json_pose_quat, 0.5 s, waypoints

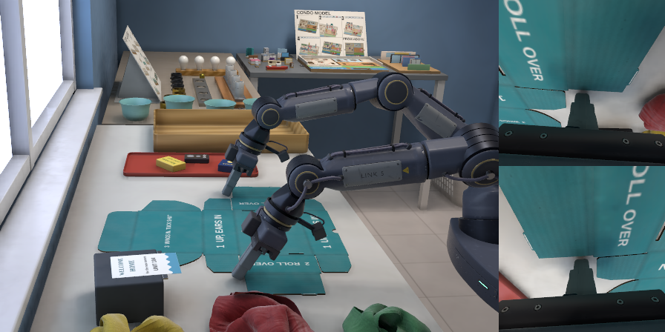R 745 -220 15, 40 -3 -91, 6 100 0, 0. L 766 203 17, 50 -3 -87, 6 100 0, 0. Base. Camera 919 1252 596, -14 -93 -33, -99 14 4
{"right": {"position": [0.745, -0.220, 0.015], "rotation": [0.206, 0.030, 0.978, -0.007], "gripper": 0.000}, "left": {"position": [0.766, 0.203, 0.017], "rotation": [0.259, 0.028, 0.965, -0.008], "gripper": 0.000}, "base": [0.000, 0.000, 0.000]}

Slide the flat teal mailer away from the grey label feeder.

{"right": {"position": [0.726, -0.219, 0.014], "rotation": [0.206, 0.025, 0.978, -0.006]}, "left": {"position": [0.744, 0.204, 0.016]}}
